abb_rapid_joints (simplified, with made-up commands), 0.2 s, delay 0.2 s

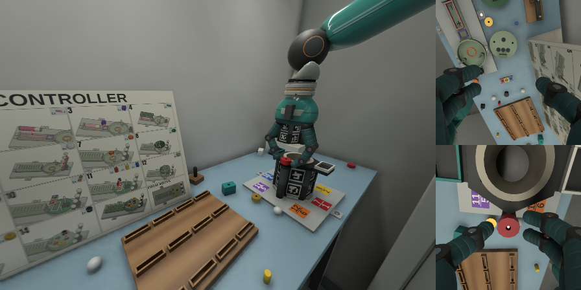R joints 65 115 -77 130 96 -60 -148, 283 -432 132, 1 2 -100, -100 2 -1, 33, tips 0 -25 145, 12 24 147, -12 24 146. L joints 102 59 -70 95 -77 97 29, 478 165 293, 0 0 -100, 87 -50 0, 62, tips 0 40 145, 12 -39 146, -12 -39 146. Torso joints 476. Base. Head -46 20. Camera 173 -67 289, 65 -67 -34, -72 -70 0
T_ROB_R: MoveAbsJ [65.0,115.0,-77.1,129.6,95.5,-60.1,-148.3], v10, fine, tool0;
T_ROB_R: g_MoveTo 32.5;
T_ROB_R: Set_thumb [0.0,-25.3,145.3];
T_ROB_R: Set_index [11.5,24.3,146.7];
T_ROB_R: Set_middle [-11.5,24.3,146.3];
T_ROB_L: MoveAbsJ [101.7,59.2,-69.6,95.0,-76.9,97.1,29.4], v10, fine, tool0;
T_ROB_L: g_MoveTo 62.2;
T_ROB_L: Set_thumb [0.0,40.2,145.3];
T_ROB_L: Set_index [11.5,-38.9,146.4];
T_ROB_L: Set_middle [-11.5,-39.3,146.5];
Set_torso [475.7];
Set_base [0.0,0.0,0.0];
Set_head [-45.8,20.1];

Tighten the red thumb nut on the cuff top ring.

T_ROB_R: MoveAbsJ [64.4,115.0,-76.7,129.6,95.4,-60.0,-159.2], v20, fine, tool0;
T_ROB_R: g_MoveTo 32.6;
T_ROB_R: Set_thumb [0.0,-25.6,145.2];
T_ROB_R: Set_index [11.5,24.8,146.6];
T_ROB_R: Set_middle [-11.5,24.5,146.2];
T_ROB_L: g_MoveTo 62.6;
T_ROB_L: Set_thumb [0.0,40.7,145.6];
T_ROB_L: Set_index [11.5,-39.3,146.4];
T_ROB_L: Set_middle [-11.5,-39.6,146.5];
